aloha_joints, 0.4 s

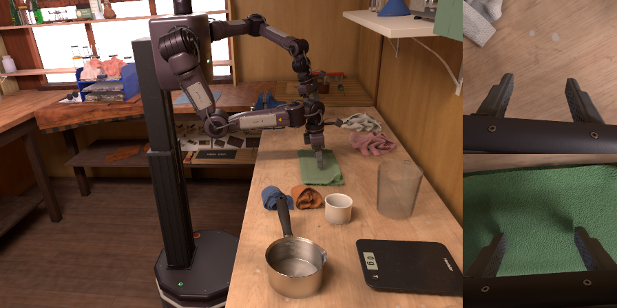R joints 18 -1 -4 80 -25 -90 27, 561 -163 914, 12 0 -99, 2 -100 0, 79. L joints 93 43 -111 90 -58 -11 101, 582 224 1012, 31 0 -95, -55 -82 -17, 60. Torso joints 876. Base. Camera 404 -1392 1514, -13 90 -42, 99 11 -7
[1.616, 0.752, -1.937, 1.579, -1.017, -0.198, 1.762, 0.55, 0.311, -0.018, -0.063, 1.390, -0.428, -1.576, 0.468, 0.72, 0.876, 0.000, 0.000, 0.000]

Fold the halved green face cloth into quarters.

[1.616, 0.753, -1.937, 1.580, -1.017, -0.198, 1.762, 0.55, 0.316, -0.014, -0.062, 1.357, -0.413, -1.565, 0.479, 0.72, 0.876, 0.000, 0.000, 0.000]
